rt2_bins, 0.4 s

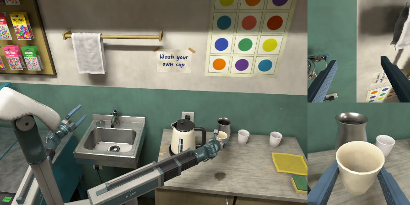R 381 -853 131, 69 -61 -39, -66 -75 0, 62. L 660 -50 279, 69 -69 23, -16 16 97, 80. Camera -656 -270 1130, 83 -14 -54, -19 -98 -3

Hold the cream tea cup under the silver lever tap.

0 90 164 128 129 128 161 88 128 128 128 128 128 128 0
